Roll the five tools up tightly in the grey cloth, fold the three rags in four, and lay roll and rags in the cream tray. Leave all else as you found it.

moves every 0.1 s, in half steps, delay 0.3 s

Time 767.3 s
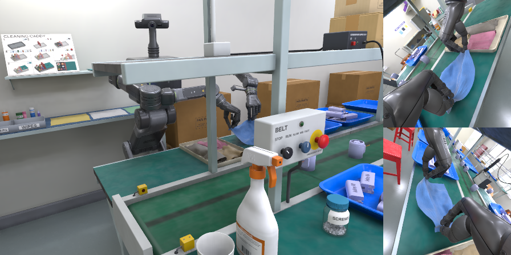C516 R549594580504600500600496498000t516531624i522544624m507545624r490543556l478541551e449548550 L578594610500600496505504600000t515469624i522458623m504458623r490457556l478458551e564525708

hold
R497494501
hold
hold
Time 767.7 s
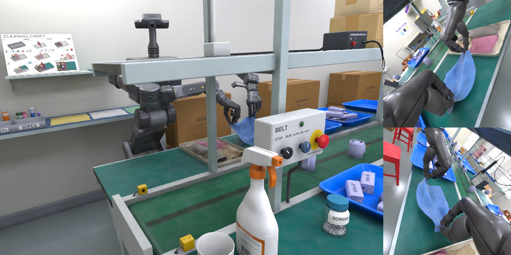C516 R549590580505600500600495498000t516531624i522544624m507545624r490543556l478541551e449546549 L579590609500600495505505600000t515469624i522458623m504458623r490457556l478458551e564524708

hold
R498490499e504482497 L496488498
R496478498500502500500e504468493 L497478496500502500500
R496466495500504500500e505456491 L497464492500504500500
R493458496500506500500e502460492 L498458490500504500500
R492452494500506500500 L499452488500506500500
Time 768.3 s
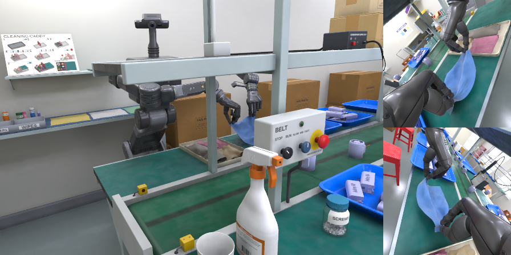C516 R549589580505600500600495498000t516531624i522544624m507545624r490543556l478541551e449543548 L579589609500600494505506600000t515469624i522458623m504458623r490457556l478458551e564524708

R492452494500506500500 L499452488500506500500
R492454494e500462496 L499454488500506500500
R494454495500504500500e500450496 L499454488500504500500
R494452495500506500500e500452496 L498452490500504500500
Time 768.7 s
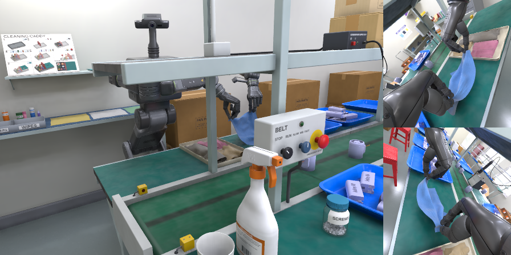C516 R548581579505600500600495494000t516531624i522544624m507545624r490543556l478541551e449536546 L579581607499600495509506599000t515469624i522458623m504458623r490457556l478458551e565524707

R493452496500506500500e501464498 L497452489500506500500
R491452495500506500500e499470497 L498452490500506500500
R490452497500506500500e498458499 L498452490501506498500
R490452497500506500500e498450499 L496450491501506498500
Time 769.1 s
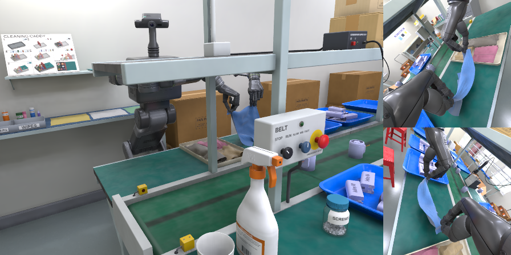C516 R547572577505600500599495491000t515535623i523545624m506542623r490543556l478541551e449528545 L579572605499600495512506599000t515469624i522458623m504458623r490457556l478458551e566525705

R489448499500506500500e497452501 L494448490500508500500
R487448498500508500500e497462501 L494448490500508500500
R487446500500508500500e498462504 L496446491500508500500e508492479
R487448500500508500500e495456504 L496448491500508500500
